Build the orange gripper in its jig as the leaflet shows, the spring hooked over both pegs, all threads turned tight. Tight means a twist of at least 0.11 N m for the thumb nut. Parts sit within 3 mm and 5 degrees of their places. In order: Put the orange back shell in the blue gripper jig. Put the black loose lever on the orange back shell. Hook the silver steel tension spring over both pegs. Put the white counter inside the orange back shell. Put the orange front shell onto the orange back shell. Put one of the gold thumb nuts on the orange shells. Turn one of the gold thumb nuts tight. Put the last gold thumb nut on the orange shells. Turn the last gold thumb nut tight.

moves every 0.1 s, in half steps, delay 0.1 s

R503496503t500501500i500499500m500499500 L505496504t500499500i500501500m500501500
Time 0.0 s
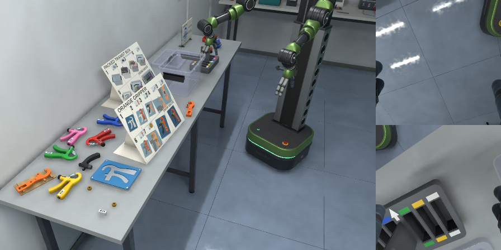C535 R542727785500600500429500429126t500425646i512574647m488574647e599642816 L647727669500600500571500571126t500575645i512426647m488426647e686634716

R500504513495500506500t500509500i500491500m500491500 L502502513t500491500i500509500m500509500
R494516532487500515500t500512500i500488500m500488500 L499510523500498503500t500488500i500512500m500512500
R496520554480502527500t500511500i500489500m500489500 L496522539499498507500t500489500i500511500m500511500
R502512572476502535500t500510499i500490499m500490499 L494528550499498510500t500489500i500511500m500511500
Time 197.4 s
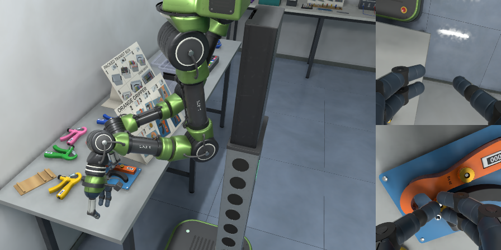C535 R419748522502600499580498440000t500494642i512507645m488511646e504673556 L433712429501600501479502402033t500526646i512476646m488476646e515678474

R503502503500552500500t500511495m500487495
R503502503500586500500t500512494i500489495m500486494
R503502503500612500500t500513494
R505502502500626500500t500513493i500488494m500485493
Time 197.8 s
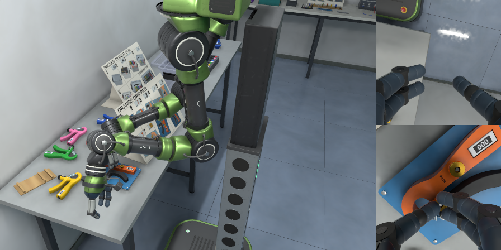C535 R419748522501600498547497412000t500493642i512507645m488510646e498670552 L433712429501600501479502402033t500526646i512476646m488476646e515678474

R505502502502630499500
R505502502502630499500t500515492i500487493m500484492
R505502502502630499500
R505502502500630500500t500516491i500486493m500483492
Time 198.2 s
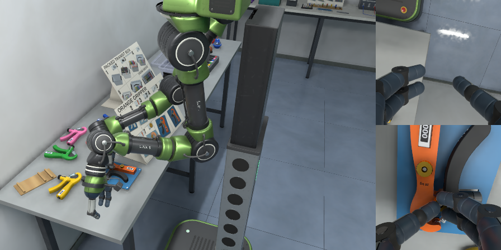C535 R420748522499600498471498404000t500493642i512507645m488510646e486663546 L433712429501600501479502402033t500526646i512476646m488476646e515678474

R505502502499630498500
R503502503499628498500t500518490i500484492m500482491
R505502502499628498500
R504502500500628500500
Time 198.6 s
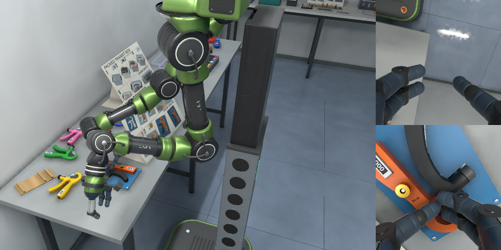C535 R420748522498600499413497452000t500493642i512507645m488510646e478658547 L433712429501600501479502402033t500526646i512476646m488476646e515678474

R504502500500628500500
R504502500500628500500
R503502501499624498500
R503502501497616499500
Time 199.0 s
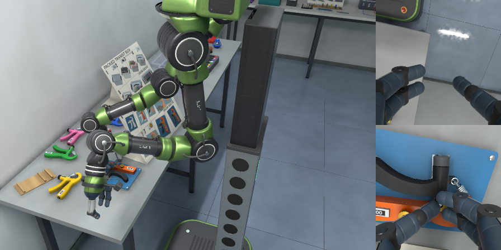C535 R420748521497600501403497526000t500493642i512506645m488510646e480661553 L433712429501600501479502402033t500526646i512476646m488476646e515678474

R503502501498606501500
R503502501500598500500
R503504501500590500500
R503504503500582500500
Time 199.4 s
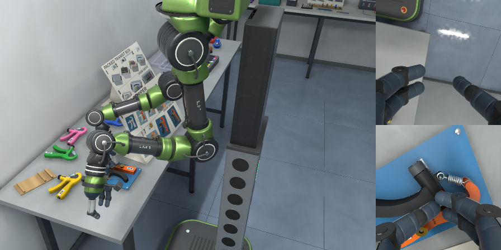C535 R419748521499600502435497576000t500494642i512503645m488511646e488667558 L433712429501600502479502402033t500526646i512476646m488476646e515678474

R503504503498570501500
R504504505500560500500
R504504505500544500500
hold
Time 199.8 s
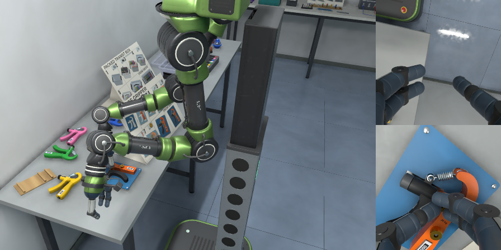C535 R419748521500600503467497594000t500494642i512501644m488512646e494670561 L433712429501600502479502402033t500526646i512476646m488476646e515678474

hold
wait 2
Rt500514493i500493495m500482492
R504504505501502502500t500504498i500502499m500491496
Rt500491503i500513502m500502500
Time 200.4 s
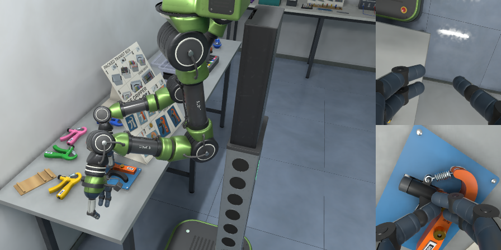C535 R419748521500600503470497595000t500494642i512501643m488512646e494671561 L433712429501600501479502402033t500526646i512476646m488476646e515678474

Rt500487504i500517503m500506500
R506504504500502500500t500486504i500519504m500507501
Rt500485504
Rt500485504i500505501m500502500
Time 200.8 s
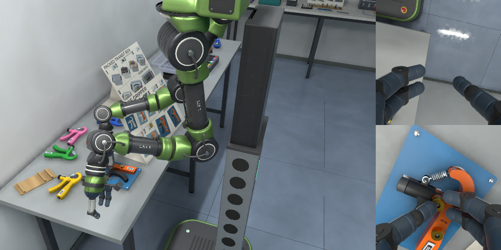C535 R419748522499600503471497596017t500484644i512518646m488518646e495671561 L433712429501600501479502402033t500526646i512476646m488476646e515678474

Rt500493502i500500501
Rt500501500i500499500
hold
R501494502t500504499
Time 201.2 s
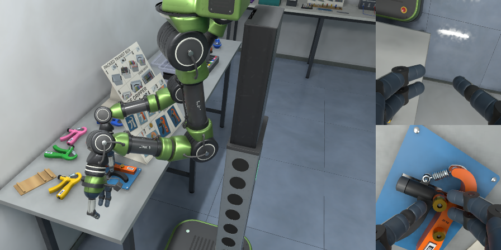C535 R420749521499600503471497596022t500479646i512519647m488518646e495671561 L433712429501600501479502402033t500526646i512476646m488476646e515678474

R501490502
R501486502
R503482501
R503476501
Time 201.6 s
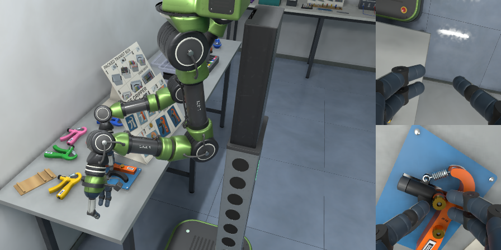C535 R419747521499600503471497596020t500481645i512518647m488518646e496671561 L433712429501600501479502402033t500526646i512476646m488476646e515678474

R503472501
R503472501
R503476501
R503484501
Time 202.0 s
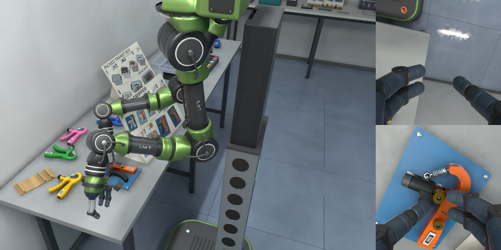C535 R419742521499600503471497596020t500481645i512518647m488518646e496671561 L433712429501600501479502402033t500526646i512476646m488476646e515678474

hold
hold
R503498501
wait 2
R517484504500498504500t500491500i500509500m500509500
R534466509498498510500t500483500i500517500m500517500
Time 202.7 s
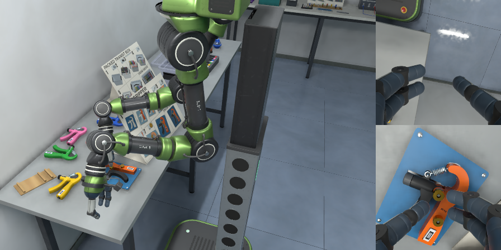C535 R419741521499600503471497596020t500481645i512518647m488518646e497672562 L433712429501600501479502402033t500526646i512476646m488476646e515678474

R562440517492498517500t500484500m500516500
R583420526488498523500m500511500
R596408537489498526500
R604404549491498530500
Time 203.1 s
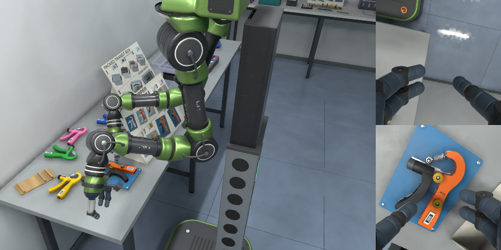C535 R429730524489599498470499595053t500465645i512534647m488534646e517678568 L433712429501600502479502402033t500526646i512476646m488476646e515678474

R601406563493498529500t500499500
R596412578493500529500
R591418585492502527500
R584426586490504524500
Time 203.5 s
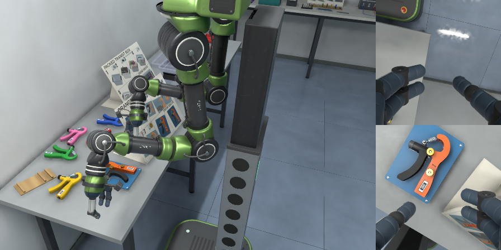C535 R446714536471595493470498595054t500464645i512535647m488535646e543679574 L433712429501600501479502402033t500526646i512476646m488476646e515678474

R569440571493504520500
R551458552498504516500
R528476529
hold
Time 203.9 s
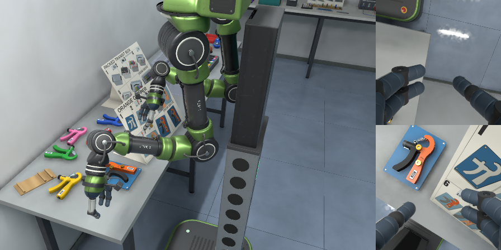C535 R457704547459591490472498596054t500464645i512535647m488535646e559676573 L433711429501600501479502402033t500526646i512476646m488476646e515678474

hold
hold
hold
hold
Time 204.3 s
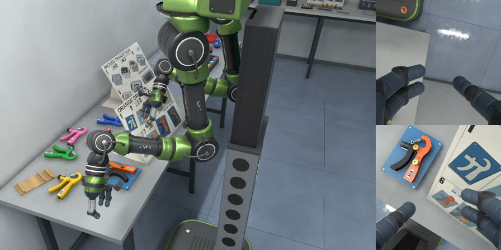C535 R457703548459591491473497596054t500464645i512535647m488535646e559676573 L433712429501600501479502402033t500526646i512476646m488476646e515678474

hold
hold
hold
hold
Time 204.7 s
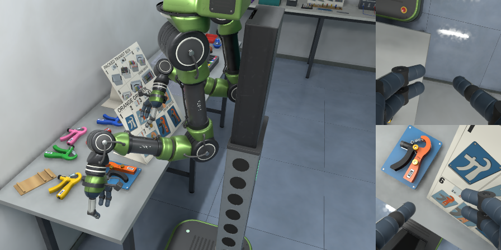C535 R458703548459591491473497596054t500464645i512535647m488535646e559676573 L433712429501600501479501402033t500526646i512476646m488476646e515678474

hold
hold
hold
hold
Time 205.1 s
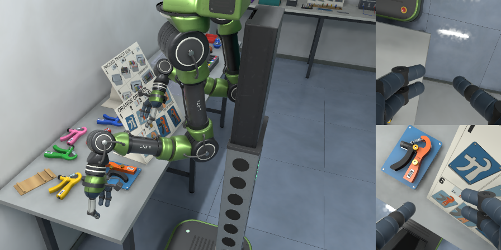C535 R458703548459591491473497596054t500464645i512535647m488535646e559676573 L433712429501600501479502402033t500526646i512476646m488476646e515678474

hold
hold
hold
hold
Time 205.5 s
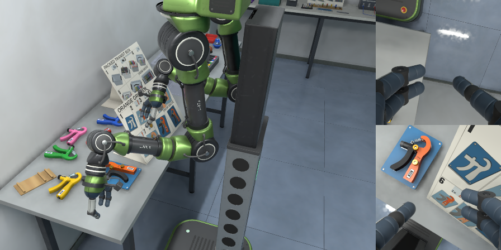C535 R458703548459591491473497596054t500464645i512535647m488535646e559676573 L433712429501600501479502402033t500526646i512476646m488476646e515678474

done
